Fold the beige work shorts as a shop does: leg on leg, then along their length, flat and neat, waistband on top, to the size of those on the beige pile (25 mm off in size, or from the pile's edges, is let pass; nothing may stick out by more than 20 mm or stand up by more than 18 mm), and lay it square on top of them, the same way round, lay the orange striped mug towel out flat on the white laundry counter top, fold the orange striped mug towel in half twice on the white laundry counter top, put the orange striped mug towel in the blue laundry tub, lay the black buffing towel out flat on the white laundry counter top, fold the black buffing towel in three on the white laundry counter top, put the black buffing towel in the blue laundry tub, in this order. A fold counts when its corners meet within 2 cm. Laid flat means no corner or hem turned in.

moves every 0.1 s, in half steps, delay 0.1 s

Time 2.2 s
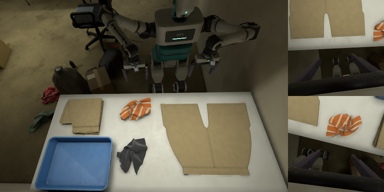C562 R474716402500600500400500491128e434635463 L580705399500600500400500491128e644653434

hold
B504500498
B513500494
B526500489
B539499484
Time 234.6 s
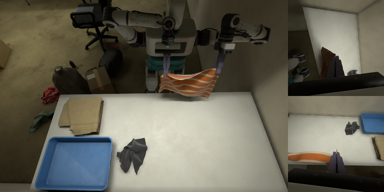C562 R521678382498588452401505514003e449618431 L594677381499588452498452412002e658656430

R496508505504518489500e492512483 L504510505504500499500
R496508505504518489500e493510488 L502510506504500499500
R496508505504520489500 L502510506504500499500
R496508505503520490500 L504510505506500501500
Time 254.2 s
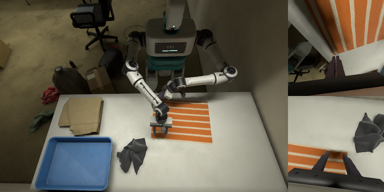C562 R513751312499596472400501509058e469672389 L510751381450586507471491405012e618692389

R532474503494498502500 L536474495479518488505
R536476501494498502500e525480504 L538478494478518487500
R537480502493500500500 L538480494478518487505
R534484499493500500500 L537482492479518488500
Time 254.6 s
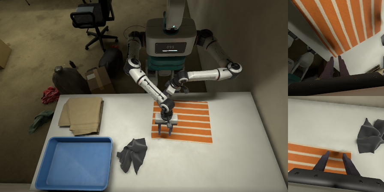C562 R520745312498594467400501508055e472668389 L519745380459591498457478412024e621685389

R534486499493498500500 L537484492480518487503
R529488498494500502500 L534486495483520488500
R526490501496500501500 L532488496488522487500
R524490499496500501500 L530490497490524487500
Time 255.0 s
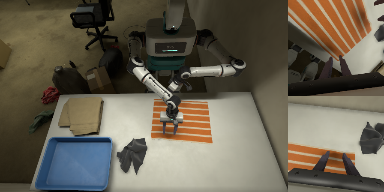C562 R527742312497593463400500508055e477666390 L526741379466593490442471424027e624679391

R524490499497498500497 L529490498492526486505
R524490499497498500500 L530490497494526485500
R523492498497500500500 L530490497494526485503
R523492498496500501500 L529490498492526486500
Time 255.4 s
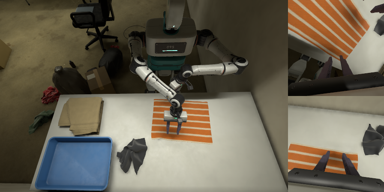C562 R532740312498592461400500507052e481666390 L533739378474596490426474439035e625676392

R523492500 L529490498493526488503e504482505
R523492500497500500500 L529490498493526488500e505478506
R522494499497500500500 L529492496492526486500e504482505
R522494499497500500500 L528494497494526485500
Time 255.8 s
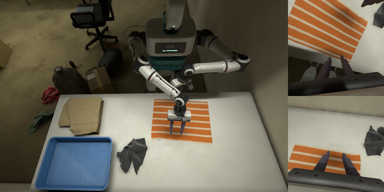C562 R537739311497591458400500507052e485666391 L540737377481598489412478457038e627672393

R522494499497500500500 L528492497494526485505
R522494499496498501500 L528492497493526488500
R520496500 L528494497493526488503
R519496498497500500500 L526496495492526486500
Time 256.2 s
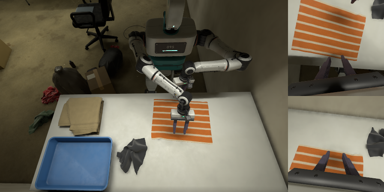C562 R542737311497590456400500506052e489666392 L546735377489598487404486477046e628670394

R519498498497500500497 L525496496492526486503
R519498498496500501500 L525496496494526485500
R520498500 L525498496495524486500
R514498499497500500500e514496505 L519500496494520489500
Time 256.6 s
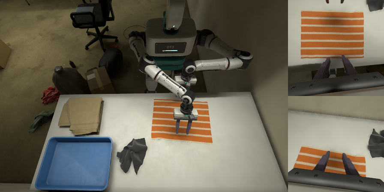C562 R546737311497589454400500507052e493667392 L551734376496598483400495495049e628668395

R509500498 L515500496495514494500
L507498500498508497500
hold
hold
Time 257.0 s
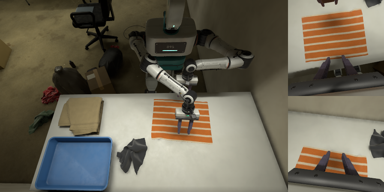C562 R548737311497588453400500507049e495667393 L554734375499598480400500507049e630667395

R500498500
hold
hold
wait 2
Re489516496
